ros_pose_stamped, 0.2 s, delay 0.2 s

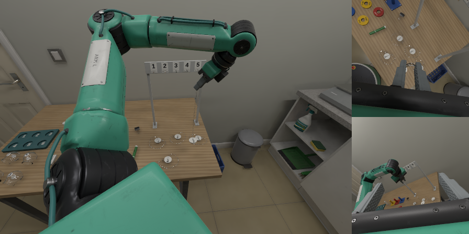R 547 -101 629, 29 96 -7, 85 -29 -44, 110. L 493 405 427, -11 53 -84, 98 21 1, 17. Camera 109 67 681, 48 61 -63, 78 -62 0
right_pose: {position: {x: 0.5465, y: -0.1011, z: 0.6289}, orientation: {x: -0.670, y: -0.294, z: -0.442, w: 0.519}}
right_gripper: {position: 0.1100}
left_pose: {position: {x: 0.4927, y: 0.4050, z: 0.4273}, orientation: {x: -0.600, y: -0.748, z: -0.181, w: 0.218}}
left_gripper: {position: 0.0168}

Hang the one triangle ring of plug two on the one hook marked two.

right_pose: {position: {x: 0.5464, y: -0.1005, z: 0.6289}, orientation: {x: -0.670, y: -0.294, z: -0.443, w: 0.519}}
left_pose: {position: {x: 0.4869, y: 0.4774, z: 0.4438}, orientation: {x: -0.703, y: -0.648, z: -0.217, w: 0.196}}
left_gripper: {position: 0.0140}
